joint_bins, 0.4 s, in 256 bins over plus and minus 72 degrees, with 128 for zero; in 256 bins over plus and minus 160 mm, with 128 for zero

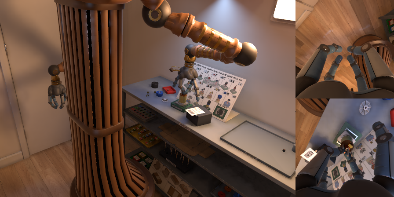R joints 49 72 -115 122 61 -80 86, 495 -140 930, 0 0 -100, 99 -10 0, 3, tips 0 -11 178, 115 0 177, 0 11 178, -115 0 177. L joints 44 43 127 102 -35 -76 20, -115 559 702, 0 0 -100, 99 17 0, 30, tips 0 25 179, 24 0 179, 0 -25 179, -25 0 179. Torso joints 485. Base. Camera -652 -1023 1589, 60 66 -45, 76 -65 5

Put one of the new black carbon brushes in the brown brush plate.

128 127 128 128 127 128 128 0 128 131 127 128 128 128 128 125 126 128 128 128 128 128 128 128 128 128 128 39 128 128 128 128 128 128 128 128 128 128 128 128 128 128 128 128
